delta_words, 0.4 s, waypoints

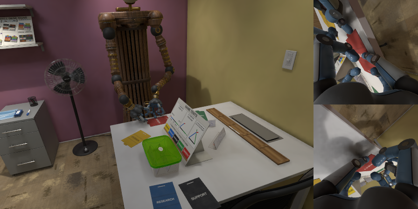R -138 802 1411, 56 81 18, 77 -59 25, 12, tips 0 3 177, 34 0 132, 0 34 132, -34 0 132. L -54 803 1456, -3 68 -73, -47 64 61, 10, tips 0 -5 176, 35 0 132, 0 -34 132, -34 0 132. Base. Camera 814, -2 42 91, 100 5 0

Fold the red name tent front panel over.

R right 10 up 7 away 3 tipaway 0 open 5t500495503i500500500m500500500r500500500 L right 1 down 2 tipaway 0 open 10t500509505i500500500m500500500r500500500 B500500500
